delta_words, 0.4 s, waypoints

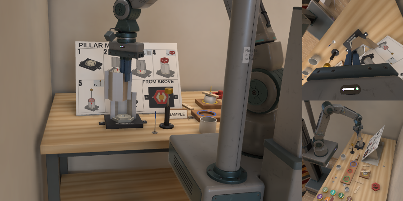R -78 242 1100, -1 100 1, -89 -1 46, 3. Base. Camera 1239, 1 28 96, 100 -4 0

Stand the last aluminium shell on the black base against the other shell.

R right 21 down 51 away 12 ccw 8 close 2 B500500500
